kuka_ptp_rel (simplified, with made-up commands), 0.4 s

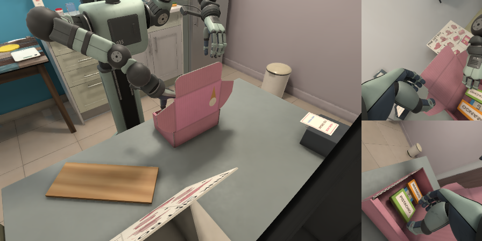R joints 115 25 50 84 20 -27 -106, 579 -66 919, 24 -2 -97, 4 100 -1, 46, tips 13 10 105, 18 67 105, 3 69 105, -10 68 103. L joints 156 12 15 103 -3 -9 -10, 579 95 1100, 15 -25 -95, -93 28 -22, 39, tips 13 -15 104, 18 -66 105, 4 -68 105, -11 -65 102. Torso joints 690. Base. Camera 1056 -390 1379, -61 45 -65, 61 79 -3

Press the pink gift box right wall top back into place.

R: PTP_REL {A1 3.17, A2 7.02, A3 -3.49, A4 11.31, A5 -4.72, A6 15.27, A7 -7.88}
R: GRIP(33.7)
R: SET_thumb({thumb_x 0.1, thumb_y 4.5, thumb_z 0.0})
R: SET_index({index_x 0.0, index_y -2.5, index_z 0.0})
R: SET_middle({middle_x 0.0, middle_y -4.6, middle_z 0.0})
R: SET_ring({ring_x 0.0, ring_y -3.2, ring_z 0.0})
L: PTP_REL {A1 -6.19, A2 -2.14, A3 5.98, A4 -7.61, A5 3.14, A6 4.49, A7 14.29}
L: GRIP(31.9)
L: SET_thumb({thumb_x 0.0, thumb_y -3.5, thumb_z 0.1})
L: SET_index({index_x 0.0, index_y 2.5, index_z 0.0})
L: SET_middle({middle_x 0.0, middle_y 2.1, middle_z 0.0})
L: SET_ring({ring_x 0.0, ring_y 4.7, ring_z 0.0})
